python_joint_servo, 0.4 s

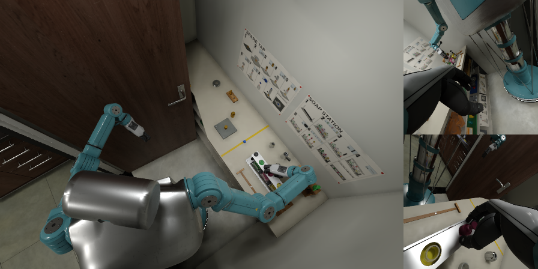R joints -33 38 67 59 81 -100 -115, 47 -624 990, 2 2 -100, 72 70 3, 36, tips 15 22 124, 24 72 125, 7 72 125. L joints 57 1 -51 52 79 -98 -95, 431 4 1070, -2 -2 -100, 71 71 -3, 45, tips 16 -17 125, 24 -76 126, 6 -77 126. Torso joints 523. Base. Camera -44 -221 2169, 34 -8 -94, -28 -96 -2
right.servo_j([-0.582, 0.661, 1.173, 1.030, 1.419, -1.747, -2.000])
right.gripper.move(0.036)
right.move_thumb(0.015, 0.022, 0.124)
right.move_index(0.024, 0.072, 0.125)
right.move_middle(0.007, 0.072, 0.125)
left.servo_j([0.988, 0.017, -0.883, 0.904, 1.378, -1.706, -1.650])
left.gripper.move(0.045)
left.move_thumb(0.016, -0.017, 0.125)
left.move_index(0.024, -0.076, 0.126)
left.move_middle(0.006, -0.077, 0.126)
torso.move(0.523)
base.move(0.000, 0.000, 0.000)

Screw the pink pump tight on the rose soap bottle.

right.servo_j([-0.580, 0.663, 1.171, 1.028, 1.419, -1.746, -1.999])
right.gripper.move(0.024)
right.move_thumb(0.016, 0.027, 0.124)
right.move_index(0.023, 0.068, 0.125)
right.move_middle(0.006, 0.067, 0.125)
left.gripper.move(0.044)
left.move_thumb(0.015, -0.017, 0.125)
